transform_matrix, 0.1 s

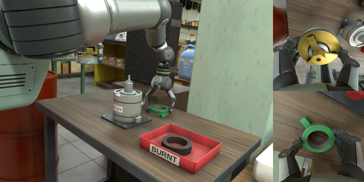R 681 -71 28, -2 1 -100, -37 93 1, 84, tips 0 -52 145, 23 43 147, 0 50 147, -23 45 147. L 484 178 228, 0 1 -100, 8 -100 -1, 105, tips 0 63 145, 23 -55 147, 0 -60 147, -23 -56 147. Base. Camera -112 -590 330, 75 62 -24, 65 -76 7
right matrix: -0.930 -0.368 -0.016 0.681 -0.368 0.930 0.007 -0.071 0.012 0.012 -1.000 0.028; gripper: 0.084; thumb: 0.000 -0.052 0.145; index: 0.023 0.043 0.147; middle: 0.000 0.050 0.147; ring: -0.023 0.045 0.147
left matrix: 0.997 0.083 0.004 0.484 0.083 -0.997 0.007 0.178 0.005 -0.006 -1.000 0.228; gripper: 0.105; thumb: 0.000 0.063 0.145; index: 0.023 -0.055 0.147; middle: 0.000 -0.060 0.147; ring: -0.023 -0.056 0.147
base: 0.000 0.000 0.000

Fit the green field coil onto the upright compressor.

right matrix: -0.937 -0.348 -0.017 0.681 -0.348 0.937 0.007 -0.071 0.014 0.012 -1.000 0.059; gripper: 0.069; thumb: 0.000 -0.017 0.140; index: 0.023 0.026 0.145; middle: 0.000 0.027 0.145; ring: -0.023 0.025 0.145
left matrix: 0.997 0.083 0.005 0.483 0.083 -0.997 0.006 0.178 0.005 -0.006 -1.000 0.231; gripper: 0.090; thumb: 0.000 0.024 0.144; index: 0.023 -0.035 0.147; middle: 0.000 -0.036 0.148; ring: -0.023 -0.035 0.147
